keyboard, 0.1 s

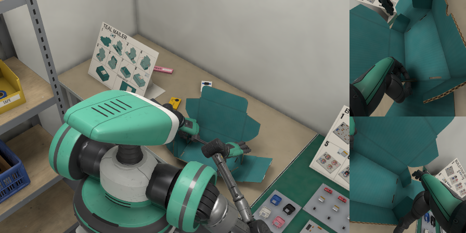R 232 1181 948, 17 99 -2, 67 -10 74, 96, tips 15 -35 108, 21 128 109, 4 128 110, -12 129 106, -30 122 87. L 72 1233 1122, -5 96 28, -100 -6 4, 0, tips 15 -33 109, 20 -47 106, 7 -45 61, -10 -43 54, -22 -42 51. Base. Camera 1269, 0 70 72, 100 0 0

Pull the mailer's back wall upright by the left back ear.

R> f2 i1
